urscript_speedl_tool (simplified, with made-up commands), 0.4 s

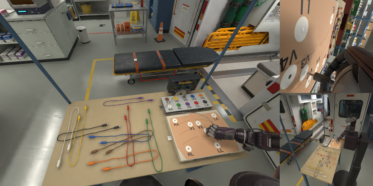R 371 587 258, -27 53 80, -95 -2 -31, 2, tips 14 28 90, 15 48 92, 6 38 53, -9 36 47, -18 35 43. Base. Head -7 49. Camera 1508, 0 76 65, 100 0 0

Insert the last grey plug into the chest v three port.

speedl(in_tool([0.015, -0.002, 0.011, 0.00, 0.00, 0.00]), a=5)
rq_move(255)
set_thumb([0.000, 0.000, 0.000])
set_index([0.000, 0.000, 0.000])
set_middle([0.000, 0.000, 0.000])
set_ring([0.000, 0.000, 0.000])
set_little([0.000, 0.000, 0.000])
set_base([0.000, 0.000, 0.000])
set_head([0.00, 0.00])
